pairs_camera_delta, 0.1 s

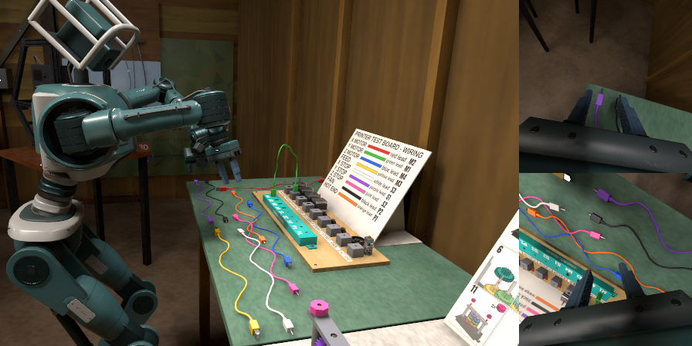R -90 21 1300, 29 95 13, -78 15 61, 44. L -253 -17 1619, -19 56 81, 95 -10 30, 44. Base. Camera 467, 3 -97 -25

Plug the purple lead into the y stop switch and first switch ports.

R: position x=-24 y=+20 z=-22 rotation rx=-13.3 ry=-12.8 rz=+4.6 | L: position x=-6 y=+8 z=+8 rotation rx=+2.3 ry=+2.4 rz=+4.8 | base forward=+0 left=+0 turn_left=+0.0
